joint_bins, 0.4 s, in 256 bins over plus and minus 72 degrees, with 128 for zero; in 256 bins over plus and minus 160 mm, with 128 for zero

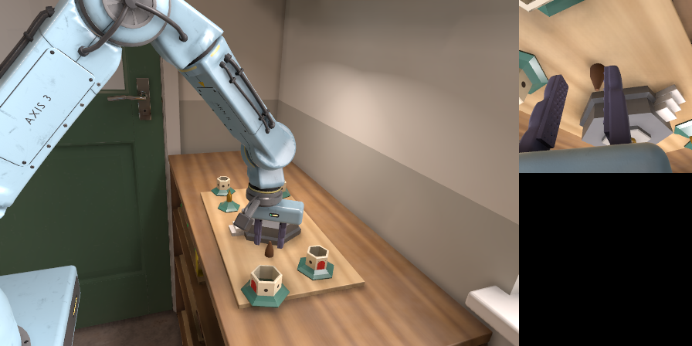R joints -5 34 8 107 -19 48 -55, 541 95 72, -1 0 -100, -87 50 1, 35. Torso joints 458. Camera 317 -457 464, 33 86 -39, 94 -34 6

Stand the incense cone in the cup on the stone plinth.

126 131 128 126 128 127 130 124 128
